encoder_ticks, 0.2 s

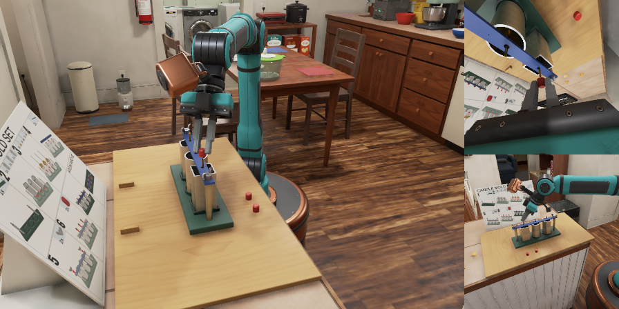R joints 12 5 84 0 57 0, 812 -159 182, 54 -11 -83, 21 98 0, 15. Base. Camera 1549 -105 537, -89 1 -45, 2 100 -1
2184,2100,3007,2051,2699,2048,15,0,0,2048

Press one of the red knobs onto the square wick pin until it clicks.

2185,2101,3012,2051,2693,2047,0,0,0,2048
